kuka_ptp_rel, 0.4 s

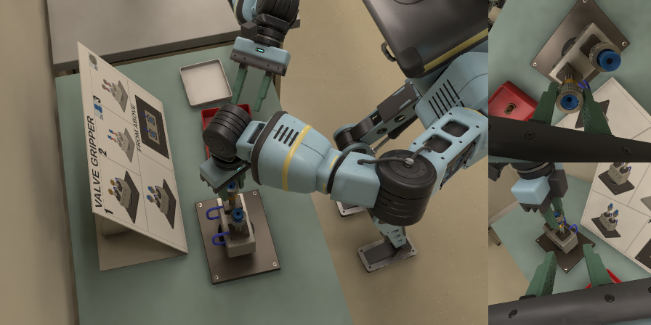R joints 94 10 -47 119 -135 88 30, 499 70 244, 52 64 -56, 77 -64 0, 38. L joints -37 146 70 85 -71 85 161, 577 211 165, 0 0 -100, 91 41 0, 32. Torso joints 355. Base. Camera 728 820 1284, -15 -50 -85, -95 30 -1

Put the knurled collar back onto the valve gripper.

L: PTP_REL {A1 -0.56, A2 0.00, A3 -0.57, A4 0.29, A5 -0.37, A6 -1.01, A7 0.13}
L: GRIP(0.2)
